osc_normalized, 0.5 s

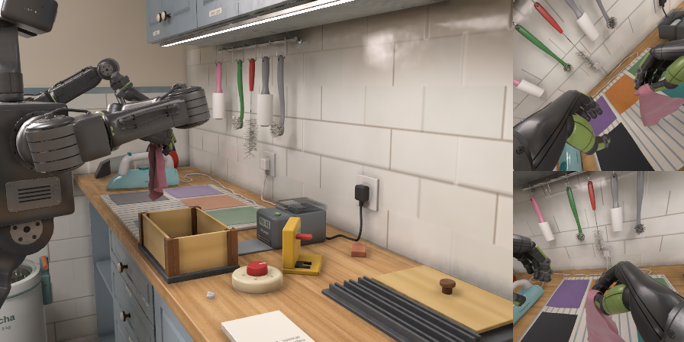R 499 179 224, 43 64 -64, 89 -43 17, 0, tips 17 45 122, 21 58 125, 4 59 125, -12 54 122, -28 56 110. L 517 301 264, 1 0 -100, -91 41 -1, 40, tips 15 -19 124, 21 -74 125, 4 -75 125, -12 -75 122, -27 -76 109. Base. Camera -303 -1184 406, 65 74 -17, 75 -66 -1

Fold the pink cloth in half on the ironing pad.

[-0.006, 0.004, 0.083, -0.290, 0.046, 0.198, 1.00, 0.000, 0.000, 0.000, 0.000, 0.000, 0.000, 0.000, 0.000, 0.000, 0.000, 0.000, 0.000, -0.001, -0.006, 0.000, 0.004, 0.081, -0.017, -0.018, -0.026, -0.124, 0.16, 0.000, 0.000, 0.000, 0.000, 0.000, 0.000, 0.000, 0.000, 0.000, 0.000, 0.000, 0.000, 0.000, 0.000, 0.000, 0.000, 0.000, 0.000]
